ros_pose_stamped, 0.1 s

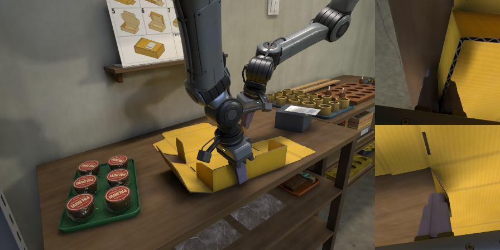R 351 12 74, 28 -14 -95, 44 90 0, 0. L 253 238 21, -9 -24 -97, 90 -44 2, 7. Base. Camera 2 729 390, 61 -70 -36, -77 -63 -7
right_pose: {position: {x: 0.3513, y: 0.0124, z: 0.0745}, orientation: {x: 0.225, y: 0.962, z: -0.035, w: 0.152}}
right_gripper: {position: 0.0000}
left_pose: {position: {x: 0.2528, y: 0.2376, z: 0.0207}, orientation: {x: 0.841, y: 0.525, z: -0.103, w: 0.079}}
left_gripper: {position: 0.0071}
base: {forward: 0.0000, left: 0.0000, turn_left: 0.000}

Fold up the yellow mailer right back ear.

right_pose: {position: {x: 0.3650, y: 0.0383, z: 0.0555}, orientation: {x: 0.225, y: 0.962, z: -0.034, w: 0.152}}
left_pose: {position: {x: 0.2497, y: 0.2378, z: 0.0132}, orientation: {x: 0.843, y: 0.521, z: -0.107, w: 0.075}}
left_gripper: {position: 0.0000}
